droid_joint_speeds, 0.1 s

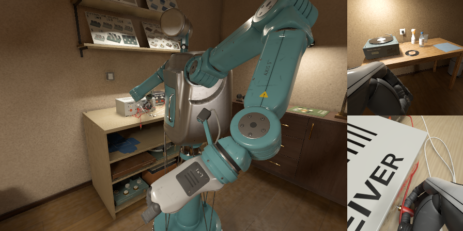R joints 57 21 106 93 136 74 -131, 179 -715 862, 58 -18 -79, -79 -36 -50, 0, tips 13 36 104, 19 57 108, 6 45 62. L joints 27 122 -77 99 35 32 110, 308 589 1024, 30 -51 -81, -86 -51 0, 0, tips 21 -44 80, 18 -48 125, 6 -44 75. Torso joints 346. Base. Camera 345 849 1276, -26 -92 -29, -96 27 1

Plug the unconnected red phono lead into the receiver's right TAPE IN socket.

[0.01, 0.01, -0.02, 0.01, -0.01, 0.02, 0.00, 1.00, 0.000, 0.000, 0.000, 0.000, 0.000, 0.000, 0.000, 0.000, 0.000, 0.00, 0.00, 0.00, 0.00, 0.00, 0.00, 0.00, 1.00, 0.000, 0.000, 0.000, 0.000, 0.000, 0.000, 0.000, 0.000, 0.000, 0.000, 0.000, 0.000, 0.00]
